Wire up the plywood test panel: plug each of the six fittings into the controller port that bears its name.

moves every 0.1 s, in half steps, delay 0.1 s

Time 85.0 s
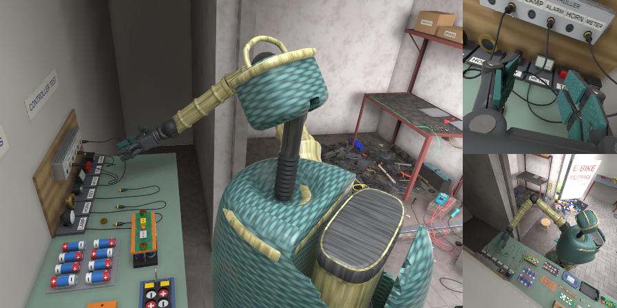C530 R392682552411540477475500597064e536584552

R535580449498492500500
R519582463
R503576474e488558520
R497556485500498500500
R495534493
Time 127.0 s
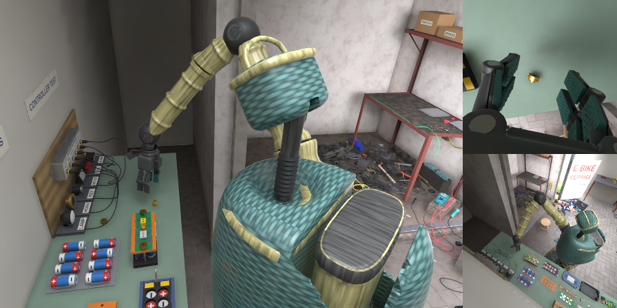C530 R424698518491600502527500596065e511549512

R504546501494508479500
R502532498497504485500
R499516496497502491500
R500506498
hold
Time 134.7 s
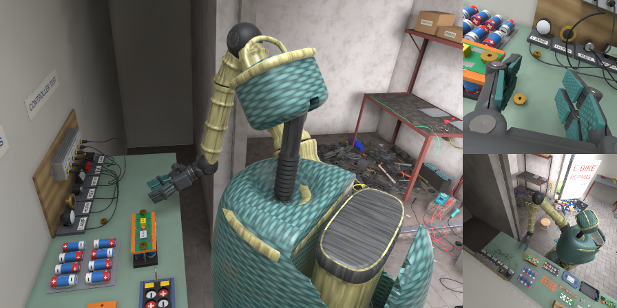C530 R434692504413543475473500596060e515551518

R512440533505510481500
R510458524504506487500
R505474515501504492500
R502488511501502496500
R499496504
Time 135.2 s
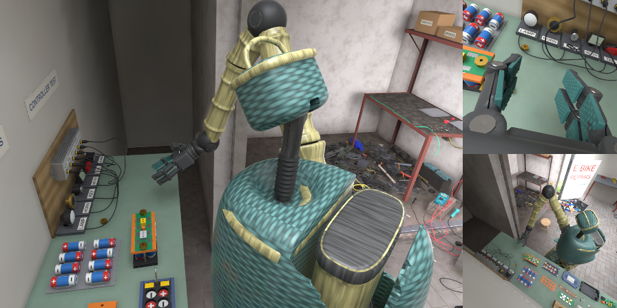C530 R438678512419556483480500598060e529536504

hold
hold
hold
hold
hold
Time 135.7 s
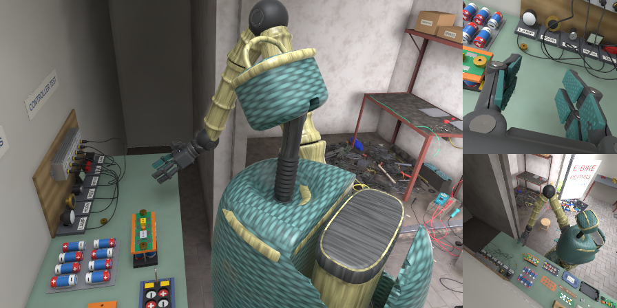C530 R438678512419557484480500598060e529535503

hold
hold
hold
hold
hold
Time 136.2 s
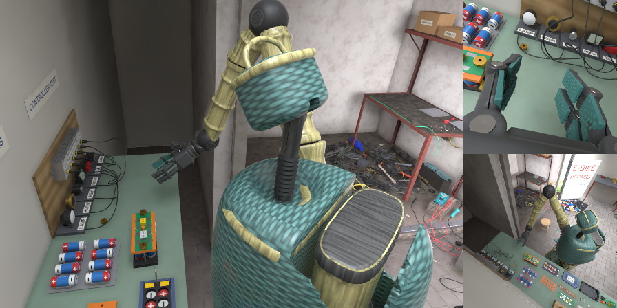C530 R438678512419557484480500598060e529535503

done
